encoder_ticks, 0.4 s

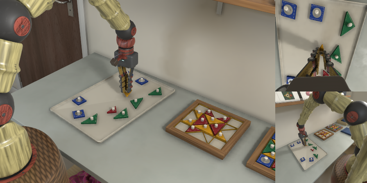R joints -20 30 28 80 0 41 0, 627 220 49, 0 0 -100, 35 -94 1, 11. Torso joints 166. Base. Camera -62 -757 832, 51 66 -56, 80 -61 1
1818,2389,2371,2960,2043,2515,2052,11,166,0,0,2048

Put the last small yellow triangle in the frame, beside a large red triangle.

1892,2360,2359,2969,2043,2545,2066,8,166,0,0,2048
